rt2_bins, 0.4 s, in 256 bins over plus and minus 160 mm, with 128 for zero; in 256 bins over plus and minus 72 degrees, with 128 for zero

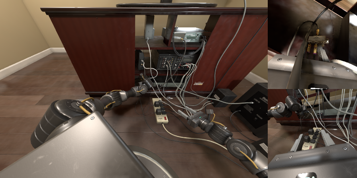R 614 74 97, 32 92 -24, 94 -33 0, 60. L 697 517 41, 46 64 -61, 85 -51 11, 36. Head 45 41. Camera 110 59 616, 53 53 -66, 70 -71 0

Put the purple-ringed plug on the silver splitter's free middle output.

0 128 128 128 128 128 128 117 127 126 119 128 128 128 171 128 128
